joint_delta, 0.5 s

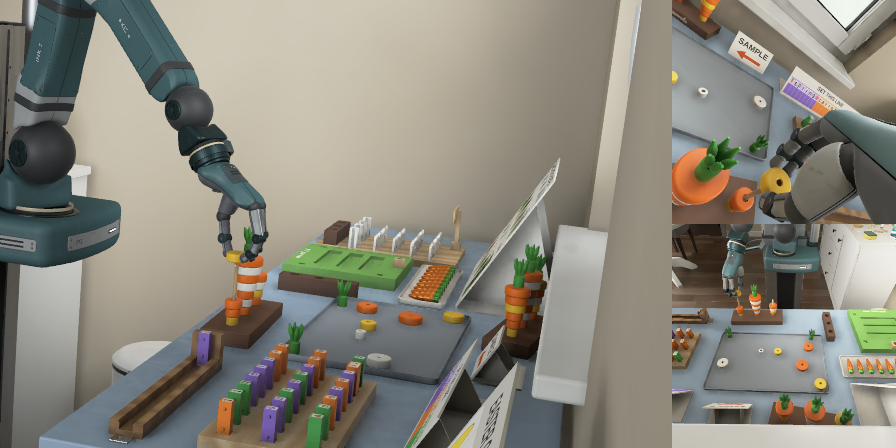R joints 23 5 128 10 0, 493 -170 143, 0 0 -100, 92 -40 0, 25, tips 15 26 124, 24 66 125, 6 68 125. Torso joints 487. Base. Camera 1016 -1806 515, -22 96 -18, 97 24 10

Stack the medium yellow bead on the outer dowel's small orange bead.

R499511501488500485t502512497i499493498m500494498
